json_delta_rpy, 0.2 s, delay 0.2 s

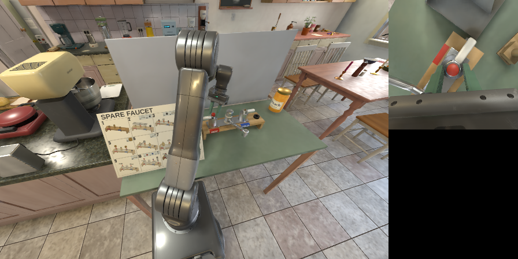R 482 -280 171, -20 23 -95, 77 64 0, 35. Base. Head -14 46. Camera -90 -21 662, 68 -16 -72, -24 -97 0

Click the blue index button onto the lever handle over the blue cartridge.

{"arm": {"position": {"x": 17.9, "y": -10.9, "z": 10.1}, "rotation": {"roll": 0.0, "pitch": 0.0, "yaw": 4.3}}}
